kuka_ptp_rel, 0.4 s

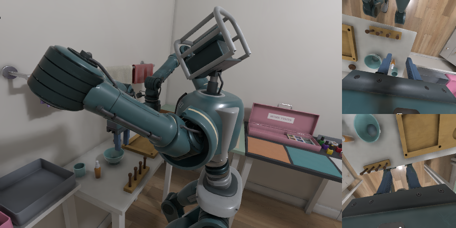R joints 137 21 -119 125 -55 62 -97, 308 -60 222, 0 0 -100, 0 -100 0, 40. L joints 141 46 -126 135 -63 70 -107, 304 169 225, 1 -1 -100, 0 100 -1, 40. Torso joints 357. Base. Camera -52 633 586, 32 -88 -36, -92 -38 10

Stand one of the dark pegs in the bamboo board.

R: PTP_REL {A1 -1.10, A2 -2.18, A3 -0.16, A4 -0.09, A5 -1.03, A6 -1.69, A7 1.85}
R: GRIP(31.0)
L: PTP_REL {A1 -0.05, A2 0.04, A3 -0.04, A4 0.02, A5 -0.08, A6 -0.03, A7 -0.01}
